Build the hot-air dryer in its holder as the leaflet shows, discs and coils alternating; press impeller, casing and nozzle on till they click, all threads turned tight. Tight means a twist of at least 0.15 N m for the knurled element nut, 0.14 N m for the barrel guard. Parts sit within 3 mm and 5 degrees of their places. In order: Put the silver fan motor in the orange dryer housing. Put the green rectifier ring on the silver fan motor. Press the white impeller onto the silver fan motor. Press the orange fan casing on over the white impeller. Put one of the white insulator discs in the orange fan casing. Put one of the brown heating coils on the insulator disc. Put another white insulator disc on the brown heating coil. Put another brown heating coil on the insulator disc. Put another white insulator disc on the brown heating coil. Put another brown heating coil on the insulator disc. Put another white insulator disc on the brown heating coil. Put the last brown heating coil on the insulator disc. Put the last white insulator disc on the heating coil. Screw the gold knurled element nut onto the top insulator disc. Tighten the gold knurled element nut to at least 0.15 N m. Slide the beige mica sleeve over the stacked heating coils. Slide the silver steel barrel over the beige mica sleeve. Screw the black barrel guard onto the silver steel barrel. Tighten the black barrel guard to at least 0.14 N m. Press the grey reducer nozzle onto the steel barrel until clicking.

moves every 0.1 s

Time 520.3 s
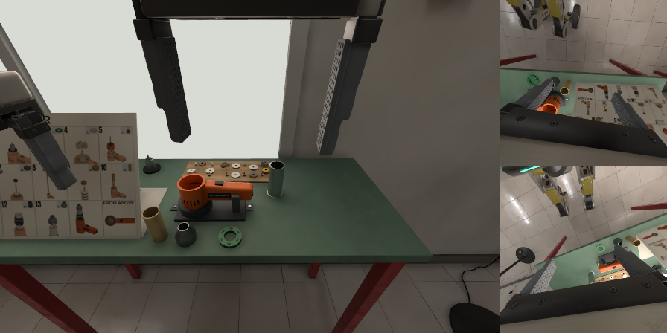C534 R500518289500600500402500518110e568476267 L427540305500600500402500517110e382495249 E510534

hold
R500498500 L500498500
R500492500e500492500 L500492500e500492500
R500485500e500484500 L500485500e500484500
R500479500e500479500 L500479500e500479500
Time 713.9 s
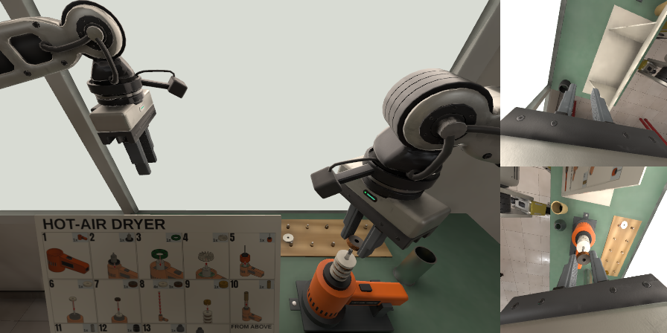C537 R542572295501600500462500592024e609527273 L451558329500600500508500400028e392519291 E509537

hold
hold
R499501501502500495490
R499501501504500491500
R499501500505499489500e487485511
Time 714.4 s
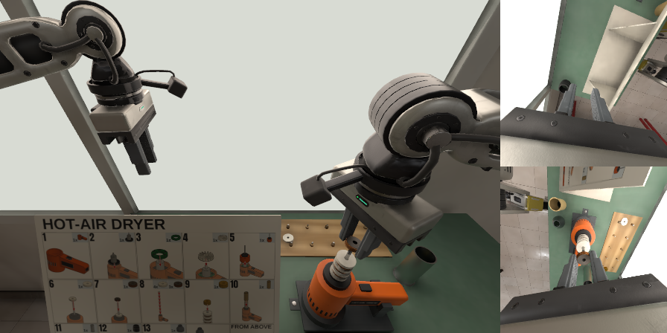C537 R541572295509600503462500592023e607526275 L451558329500600500508500400028e392519291 E509537

R500501500505499490500e486480509
R500503500503500493500
R500505500
R501506500
R501506500
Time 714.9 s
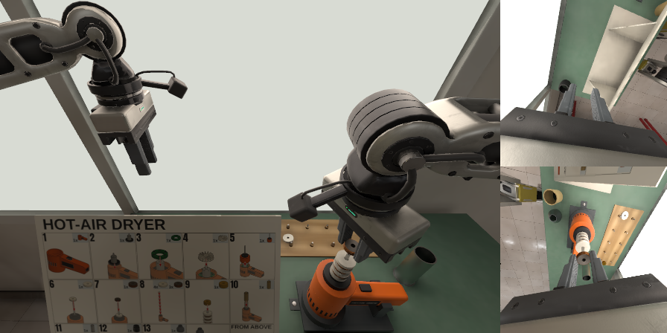C537 R542575295517598507462500592023e603522278 L451559329500600500508500400028e392519291 E509537

R500507500
R499507500
hold
R500501500
hold
hold
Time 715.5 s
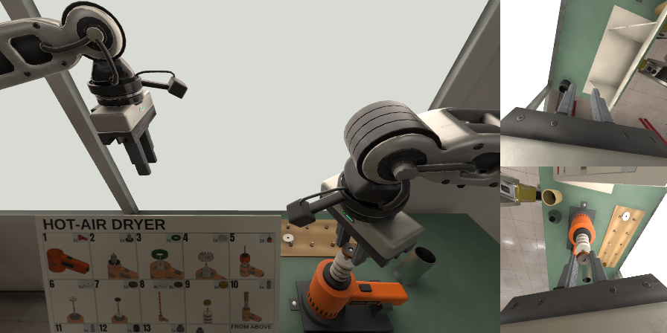C537 R541577295517598507461500592023e603523278 L451559329500600500508500400028e392519291 E509537

R500507500
R500514500
R500512500
R500507500500500500511
hold
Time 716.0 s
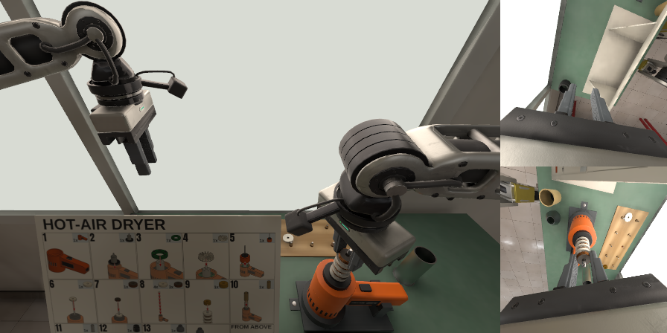C537 R541581295517598507462500592023e603526279 L451559329500600500508500400028e392519291 E509537

hold
hold
hold
hold
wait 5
R500497500500500501500
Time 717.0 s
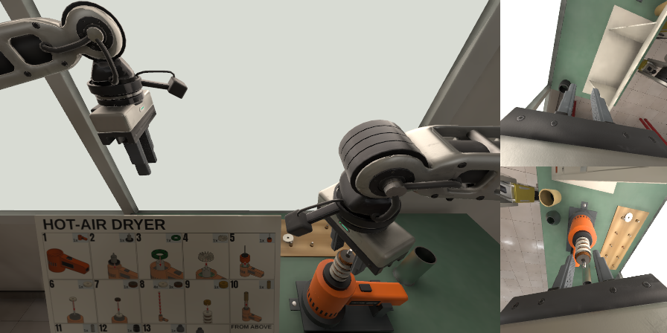C537 R541582295517598507462500592034e603526279 L451559329500600500508500400028e392519291 E509537

R499484500499500503500
R497471502498499506505
R495466509496495507500
R494470516495490507500
R491482524496486507500
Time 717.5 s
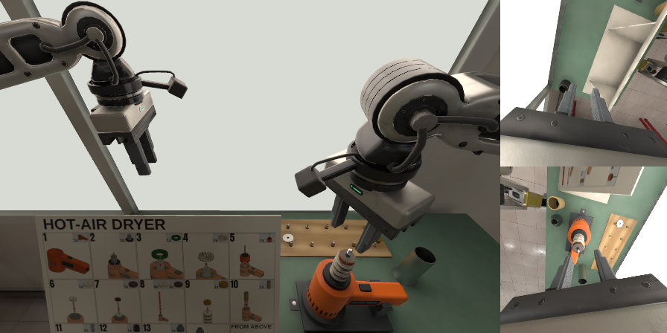C537 R540568299507600502454501589039e604521277 L451559329500600500508500400028e392519291 E509537

R490495529497484506500
R490506531498483504500e489506510
R491512531499483501500e486506512
R492516529500484500500e485507512
R492519528501484500500
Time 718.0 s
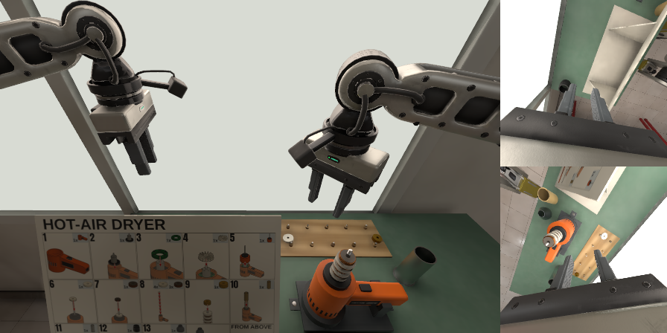C537 R535571315500600499429501571039e598524282 L451558329500600500508500400028e392519291 E509537

R493522526501484500500
R493524523501483500500
R494526521501483500500
R495528519500484500500
R496529517500484500500
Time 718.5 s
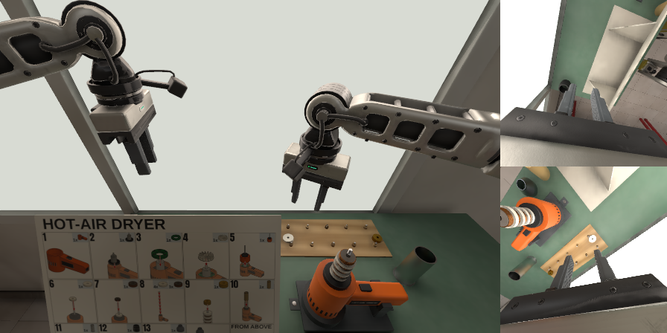C537 R531584327501600499411501546039e591531287 L451558329500600500508500400028e392519291 E509537

R496530515501483500500
R496532512501483500500
R497533509500484500500
R498533508500484500500
R498533507501484501500
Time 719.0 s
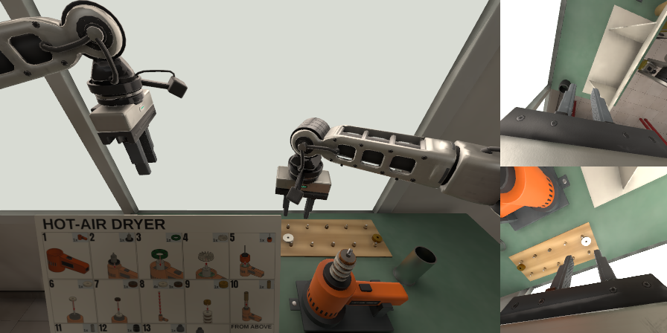C537 R530602334501600500401501515039e586540289 L451558329500600500508500400028e392519291 E509537

R499533505501484501500
R499533504500483500500
R499531503500483500500
R499528502501484500500
R500523500501484500500
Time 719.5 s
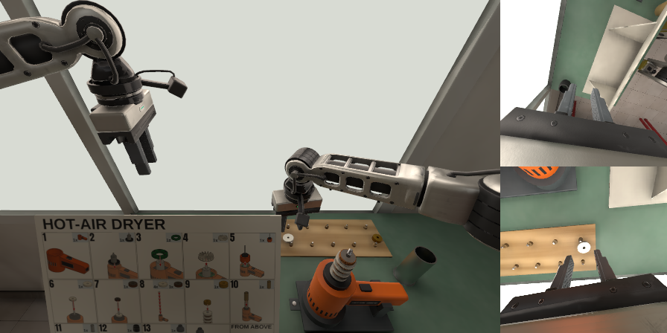C537 R529619336500600500401500484039e582548290 L451558329500600500508500400028e392519291 E509537

R500517500500485500500
R500509501500491500500
R500502501500497500500
R500500500
hold
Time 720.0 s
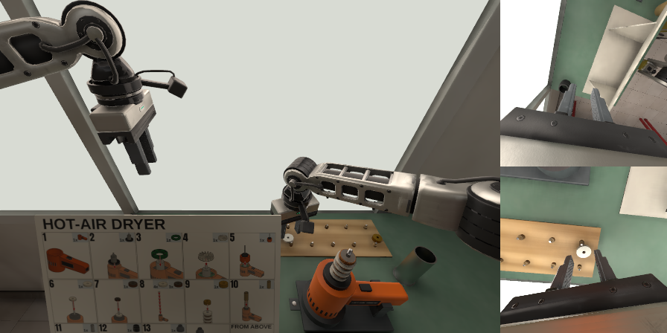C537 R529624336500600500405500470039e581550289 L451558329500600500508500400028e392519291 E509537

R500500500499500499500
R500503501493500497500
R499506502487500495500
R498508502484500495500
R499508501485500495500
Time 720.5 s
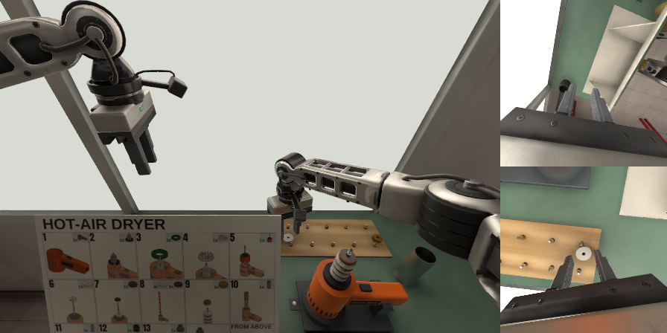C537 R529627337507598481405501469039e570552292 L451558329500600500508500400028e392519291 E509537

R500509499491500496500
R501510498497500498500
R501508498
R500505499
R500502500
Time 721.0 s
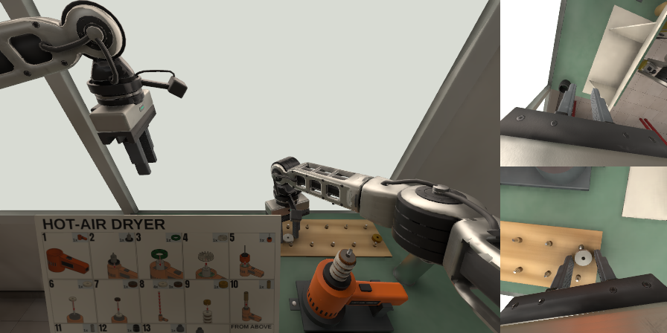C537 R529631336509596475405501469039e562555293 L451558329500600500508500400028e392519291 E509537

hold
R500500500500500500496
hold
R500500500500500500496
hold
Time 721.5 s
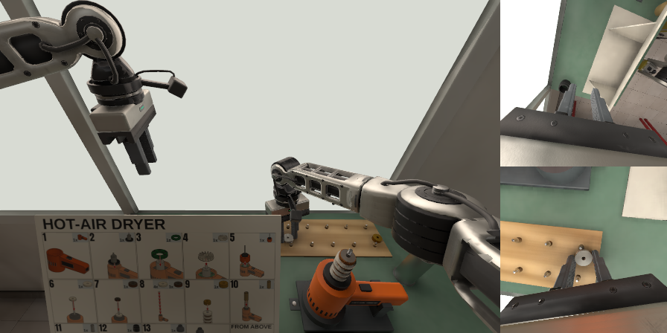C537 R529631336509596475405501469030e562555293 L451558329500600500508500400028e392519291 E509537

R500500500500500500496
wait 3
R500484500504500502496
R501467499507500503500
R503456494508501503500
R504453487508501503500
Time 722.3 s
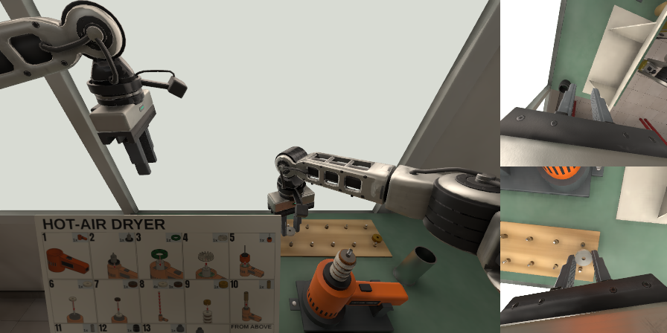C537 R529619335506599484405501470030e574548292 L451558329500600500508500400028e392519291 E509537

R506452481507500503500
R508453477507500503500
R509455474507500503500
R509457472507500503500
R510458471
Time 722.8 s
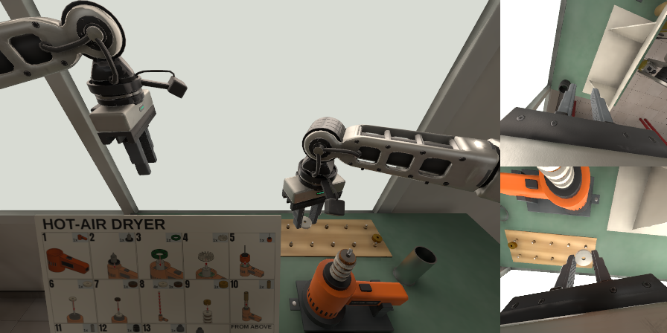C537 R533594322500600500405500470030e594535285 L451558329500600500508500400028e392519291 E509537

R510458469501500500500
R510459467
R511461466
R513464464e517479483
R513471463
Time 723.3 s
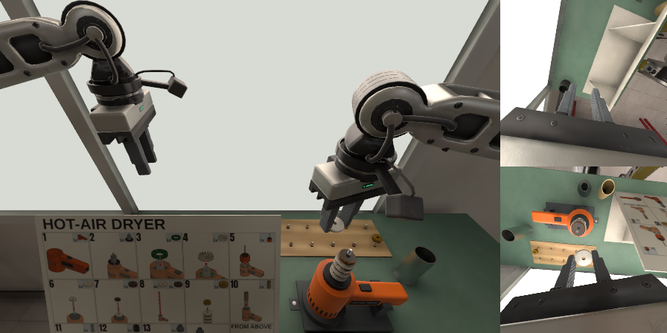C537 R539572304500600501405501470030e605524276 L451558329500600500508500400028e392519291 E509537

R509491471
R506509482
R503511491
hold
hold
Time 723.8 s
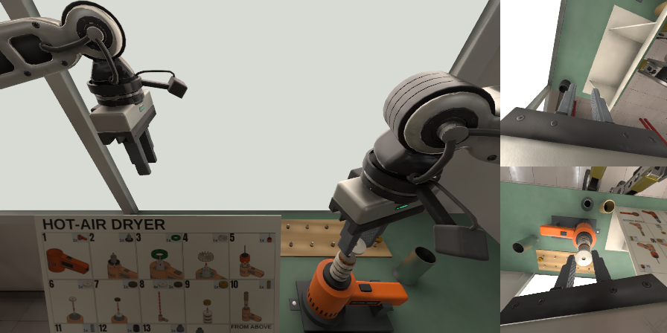C537 R542572295500600501405501470030e610524272 L451558329500600500508500400028e392519291 E509537

hold
R499504501500500500490
R499508501
R500508500
R500506500
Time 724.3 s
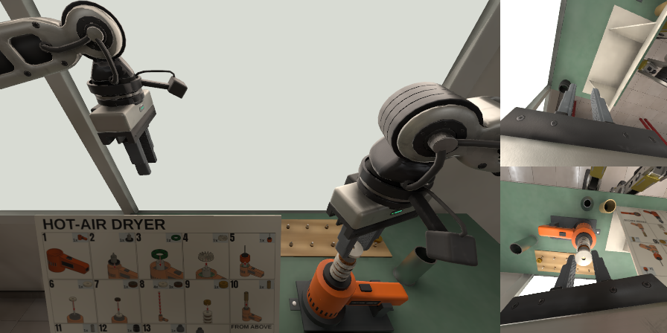C537 R541575295500600501405501470029e610525272 L451558329500600500508500400028e392519291 E509537

R500507500
R500507500
R500504500
hold
R500500500
hold
R500501500
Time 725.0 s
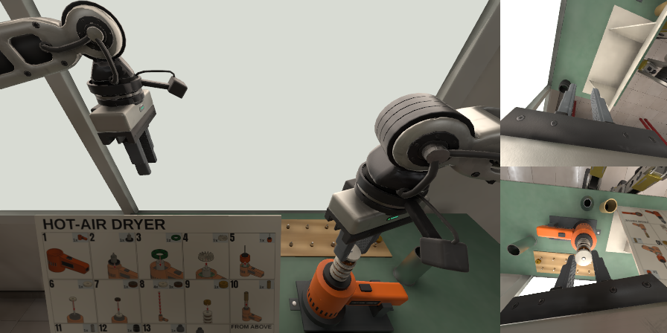C537 R541577295500600501405501470029e610527272 L451558329500600500508500400028e392519291 E509537

R500503500
R500505500
R500506500
R500505500500500500510
R500503500
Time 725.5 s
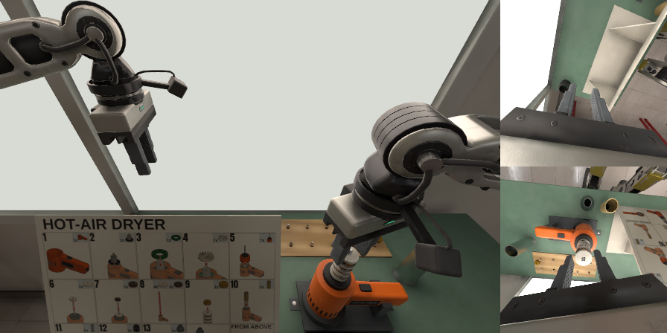C537 R541579295500600501405501470039e610528272 L451558329500600500508500400028e392519291 E509537

hold
hold
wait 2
R502484502
R506470505500501500494
R519476515500504500500
